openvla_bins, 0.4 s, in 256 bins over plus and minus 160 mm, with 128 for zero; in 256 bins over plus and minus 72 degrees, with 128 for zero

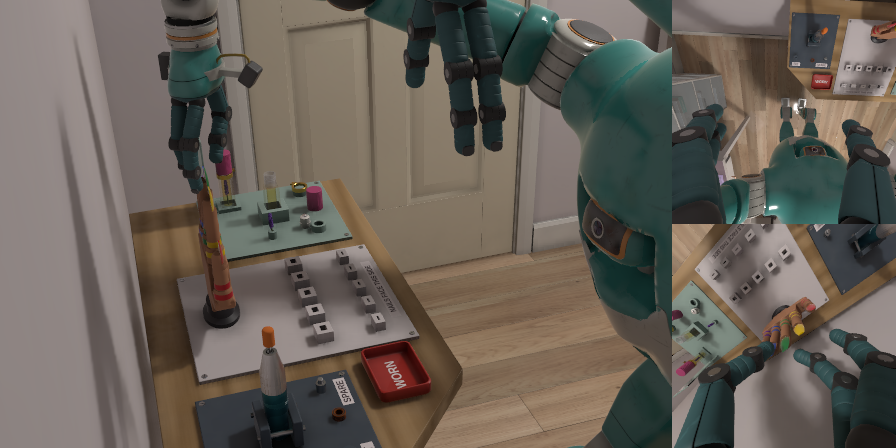R -157 -81 1097, 5 87 50, -33 48 -81, 40, tips 0 -19 145, 12 57 146, -12 18 147. L 91 -103 741, 5 87 49, -25 -46 85, 126, tips 0 75 145, 12 -74 147, -12 -74 147. Base. Camera 1484, -5 -87 -49

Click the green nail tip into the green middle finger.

128 128 128 128 128 128 31 128 141 125 128 128 128 128 115 125 128 128 128 128 128 128 255 128 128 128 128 128 128 128 128 128 128 128 128
